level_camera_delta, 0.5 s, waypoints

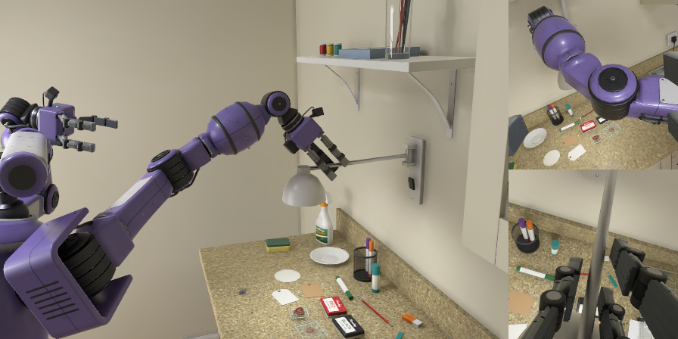R 211 350 1270, 65 76 5, 22 -12 -97, 24. L -393 200 1174, 97 21 -11, -12 5 -99, 128. Camera 1727, -1 27 96, 100 5 0

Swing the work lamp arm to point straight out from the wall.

R485484499500500500540 L501500501
